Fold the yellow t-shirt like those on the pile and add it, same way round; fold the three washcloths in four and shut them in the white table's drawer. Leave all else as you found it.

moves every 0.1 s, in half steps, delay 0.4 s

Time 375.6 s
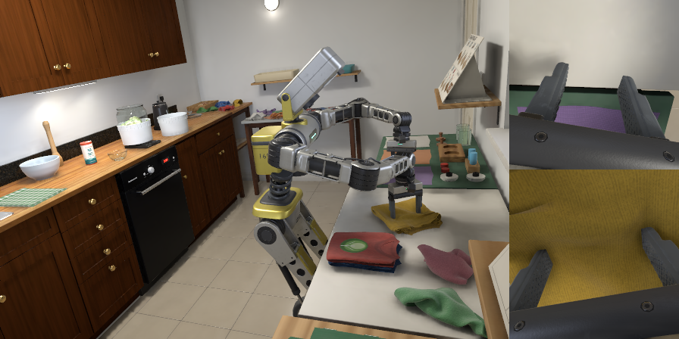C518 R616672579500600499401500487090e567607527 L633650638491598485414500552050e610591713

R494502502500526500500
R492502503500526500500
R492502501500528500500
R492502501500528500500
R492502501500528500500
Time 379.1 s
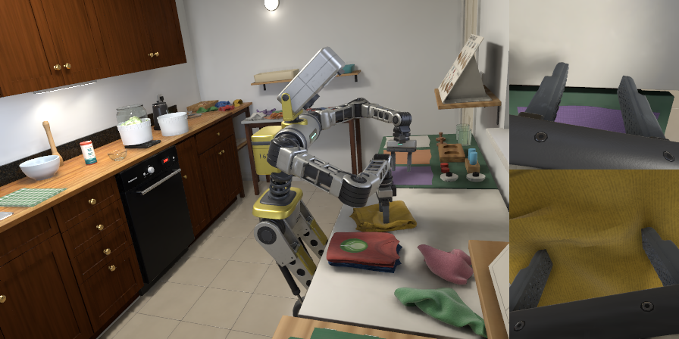C518 R596672581500600500518500598090e557616520 L633650638491598485414500552050e610591713

R487502498500520500500
R487502498500520500500
R487502498500520500500
R487502498500520500500
R489500498500518500500e496498495
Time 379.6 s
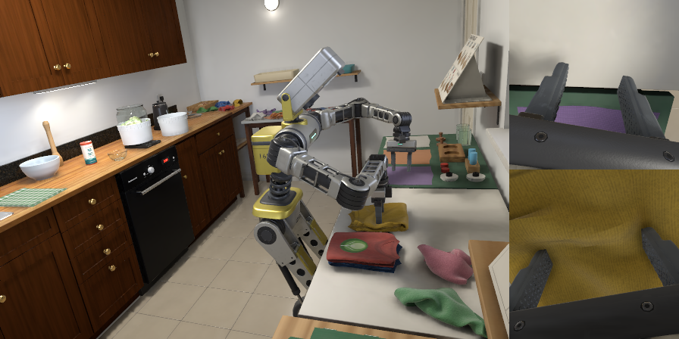C518 R592672580500600500537500593090e556617518 L633650638491598485414500552050e610591713

R493500498
hold
R500502500
hold
R500498500
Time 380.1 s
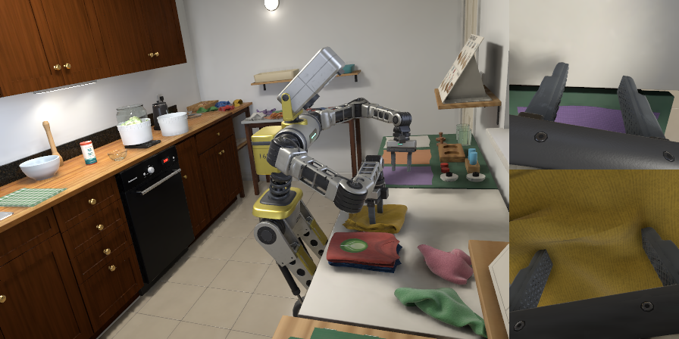C518 R589672580500600500554500584090e554618517 L633650638491598485414500552050e610591713

R500484500 L498502494
R500470500 L496504489498500501500
R500464500 L495504487
R500464500 L495504487498500501500
R500466500 L495502485499500503500
R500474500 L494502483497498503497
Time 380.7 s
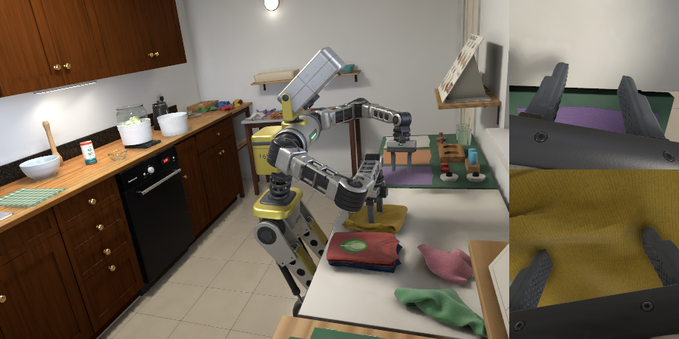C518 R589670580500600500555500584090e554617517 L633650638491598485414500552050e610592713

R502482499500492500500 L496504482
R502490499500482500500 L495504481498500501500
R502494495499476498500 L494504477498500501500
R503494490499474498490 L491504476498500501500
R506494487499472498500 L492504473498500501500
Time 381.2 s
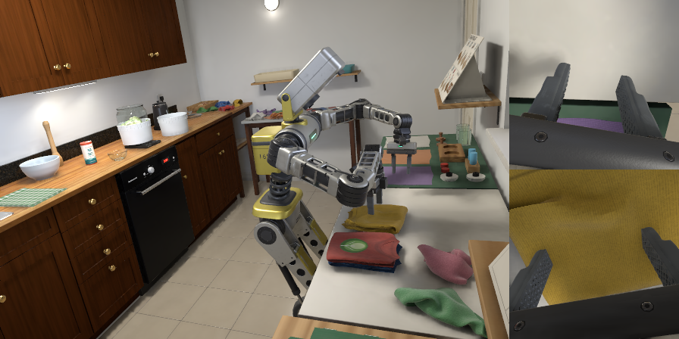C518 R588662580500600500555500584090e555613516 L632651634489598483414500551047e611592711

R509494484501470497500 L491504469496500501500
R511494479501468496500 L490504467
R513494476501466496491 L490504465498500501500
R512496474499466496500 L491504463498500501500
R513498472499466496500 L490504461496500501500e512496470
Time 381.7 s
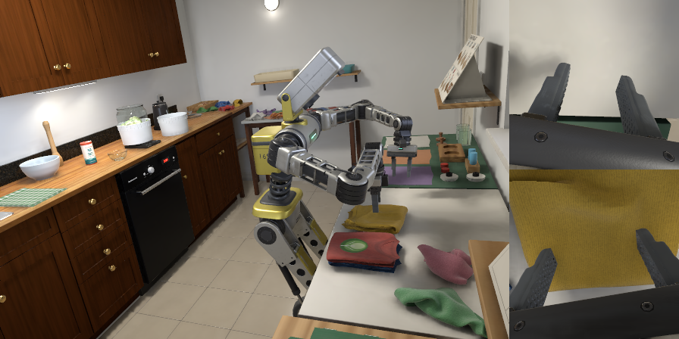C518 R590659578502600500533500595080e555611515 L629652627489597481414500551047e613593706

R513498472499464498500 L490506461
R515498471501464497491 L490506461498500501500
R514498474501464496500 L490506461497500503500
R511498477501464496500 L487506460
R510498479499464496500 L488506462498500501500
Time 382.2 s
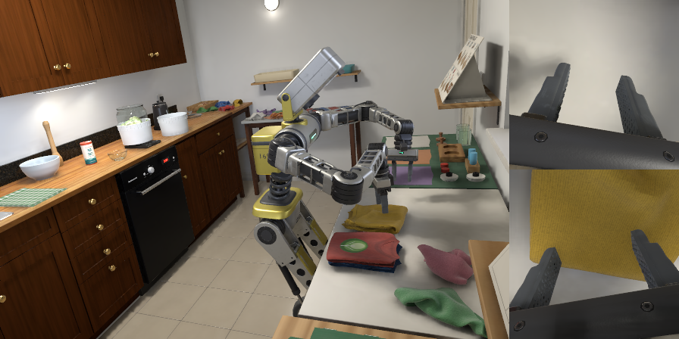C518 R593658571505600501501499600071e551609511 L626653617487597479414500551047e616594700

R508500480501466497500 L489508464498500501500
R506502483501468497500 L490508465
R505504485502468499500 L490508465498500501500
R505506485502470499500 L490508465
R505506485501472497491 L490510467498500501500
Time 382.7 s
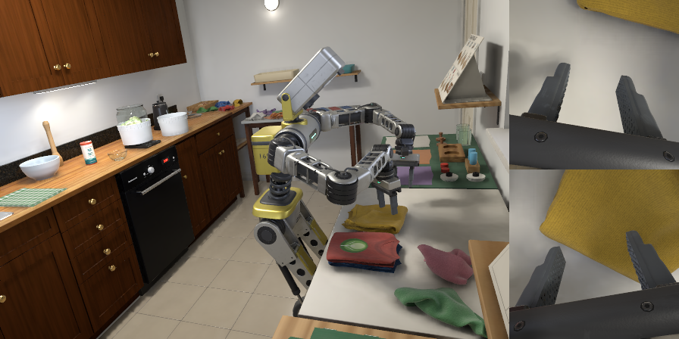C518 R596658564508600503467500594062e546607507 L623655606486596477414500551047e619595691

R504506488501472497500 L491510469
R505506490502474499500 L492510471498500501500
R504506488502476499500 L492510473e503498478
R503508490501476497500e495498498 L493510475
R503508490501478497500e495496498 L491508476498500501500
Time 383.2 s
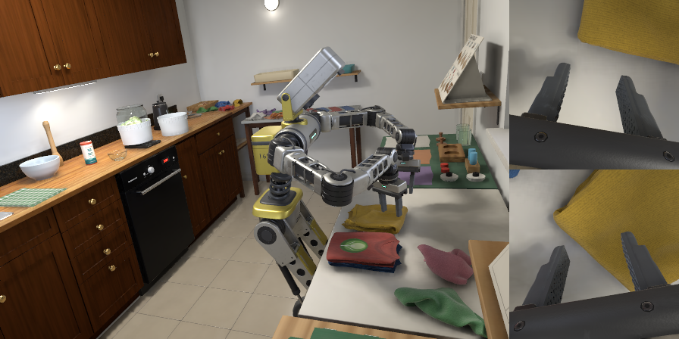C518 R597659560508599507441499581053e542606505 L620658597485596476414500551047e620597683

R504506492501480497500e495496498 L492508477
R502508493500480500500 L494510477
R502508493500480500495 L494508477
R502508493502480499500 L492508479
R502506493502484499500 L493508481498500501500
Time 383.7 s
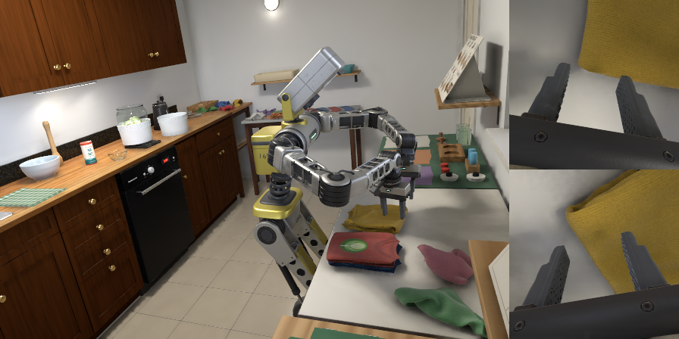C518 R598661557508599510426499567053e540606504 L618660591485596475414500551047e621598676

R501504496500490500500 L496506489
hold
R500500500
hold
hold
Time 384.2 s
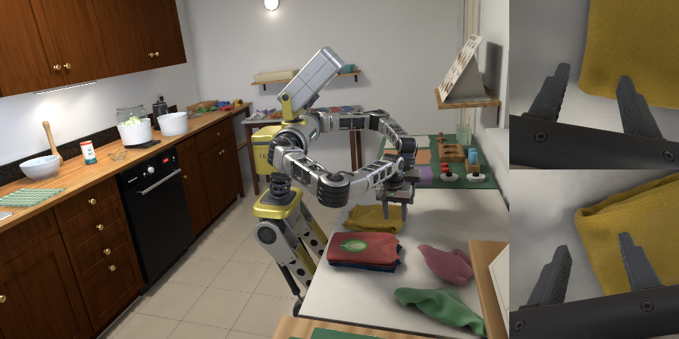C518 R599663555506599512415499552048e539607504 L616663584484595474414500551047e621600670

hold
R500506500 L500506500
R500512500 L500512500500498500500
R502520499501498497500 L499520498
R501524497 L499524498500498500500
R501526496 L499526498500498500500
R501526497 L500526500
R502522499500498500500 L500520500500498500500
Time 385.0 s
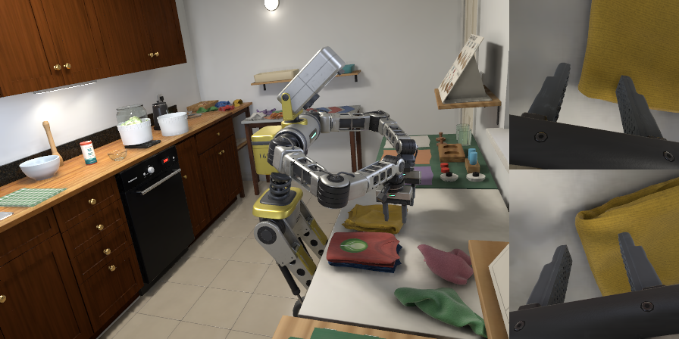C518 R599664555506599512414499551048e539607504 L616664584484595473414500551047e621601670

R502516499 L500514500
L500508500
L500504500
hold
hold
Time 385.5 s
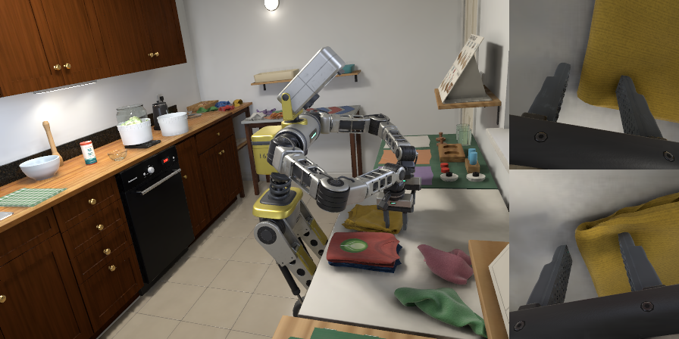C518 R599671555507599512413500550048e539610504 L616671584485595473413500549047e620604669

hold
R500502500 L500502500
R500504500
R500506500 L500504500
R500508500 L499504498
R501508502 L499504498
L499504498
hold
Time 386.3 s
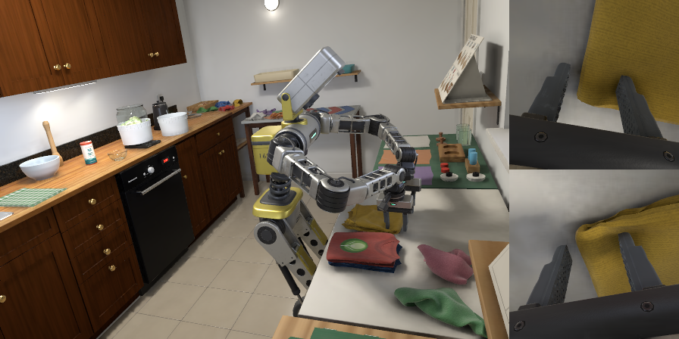C518 R599672555507599512413500550048e539610504 L616671584485595473413500549047e620605669

R500506500 L500504500
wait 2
R502506499499500498494 L502504499499500498495
R500506500 L500504500
R496504501500500500494 L496504501500500500493
R494506502 L494504502
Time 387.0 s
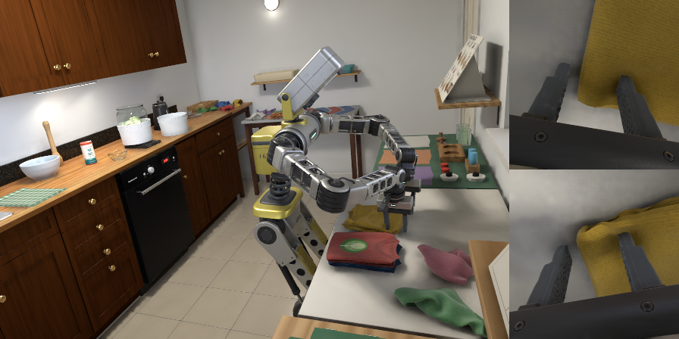C518 R599673555507599512413500550048e539611504 L616672584485595473413500549047e620605669

R494506502500500500494 L495504504500500500494
R493506505 L493504505
R492506503499500498494 L492504503500500500494
R491506503 L492504503
R492506503500500500494 L494504502500500500494
